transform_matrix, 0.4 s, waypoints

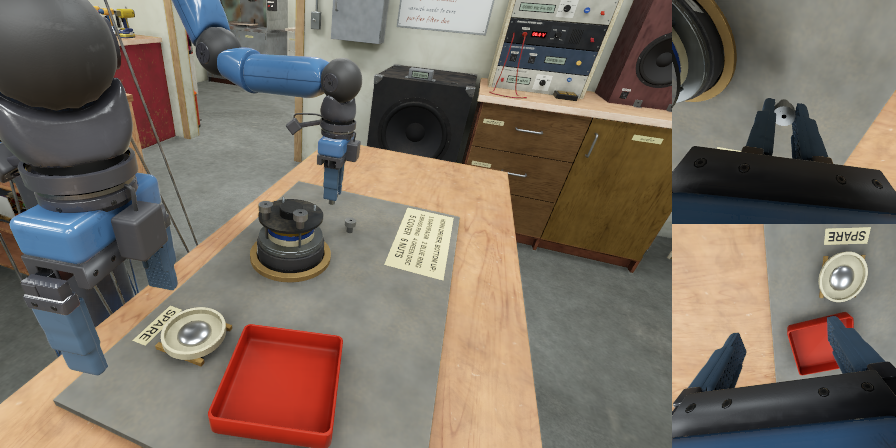R 438 -465 1029, 0 0 -100, 0 100 0, 94. L 542 19 941, -1 0 -100, 10 100 0, 22. Base. Camera 655 -673 1287, -12 84 -52, 98 18 7
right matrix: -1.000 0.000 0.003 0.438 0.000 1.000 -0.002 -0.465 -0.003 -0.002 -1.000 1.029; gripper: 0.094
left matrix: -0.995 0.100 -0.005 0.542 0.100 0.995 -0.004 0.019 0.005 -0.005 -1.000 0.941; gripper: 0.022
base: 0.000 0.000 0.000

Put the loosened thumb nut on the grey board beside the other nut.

left matrix: -0.852 0.523 -0.001 0.542 0.523 0.852 -0.003 0.018 0.000 -0.003 -1.000 0.902; gripper: 0.001
